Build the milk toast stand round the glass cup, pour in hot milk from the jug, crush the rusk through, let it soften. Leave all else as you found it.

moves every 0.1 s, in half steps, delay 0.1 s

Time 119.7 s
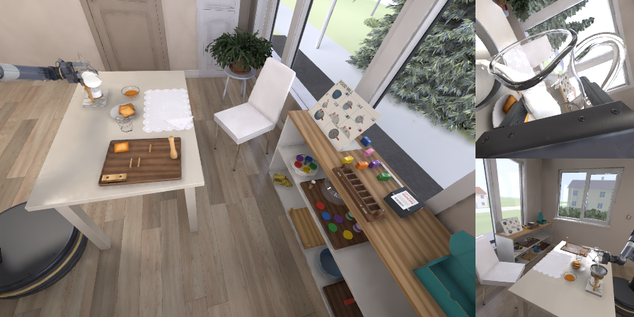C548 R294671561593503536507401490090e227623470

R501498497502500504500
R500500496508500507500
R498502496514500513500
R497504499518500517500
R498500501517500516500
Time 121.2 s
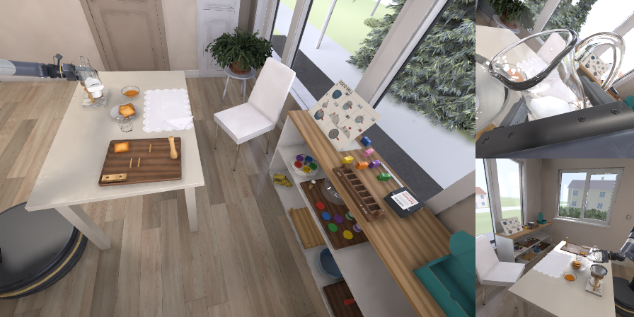C548 R295674560589521541539419456090e228616467

R509492486521500518500
R510492485521502518500
R509492486519500515500
R506490490516500512500
R506488490516500512500
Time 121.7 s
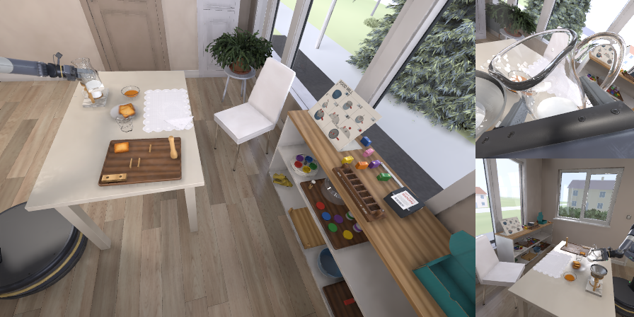C548 R297673558585527545551437442090e230610463

R506486490516500512500
R505484488517500514500
R505478488519500515500
R508472489521500518500
R508468489524500519500
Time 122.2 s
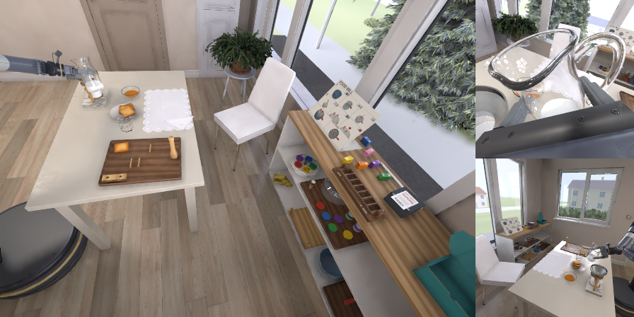C548 R299670556581531550559456433090e232604459

R506466490525500521500
R502466492525500521500
R501468493524500519500
R502472495519500515500
R504476491516502512500
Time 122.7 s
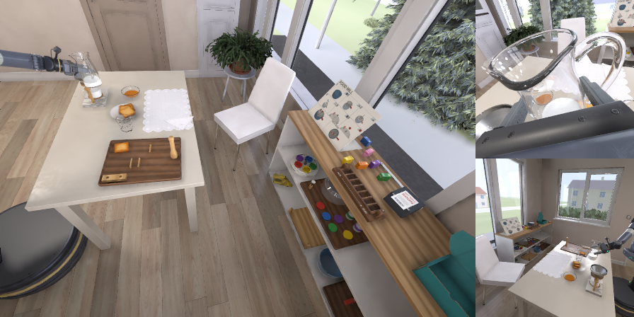C548 R300662554574534558565485426090e234596453

R513476477513502507500
R525472462511504503500
R537472442507506501500
R545470423506506499500
R547474411505508497500
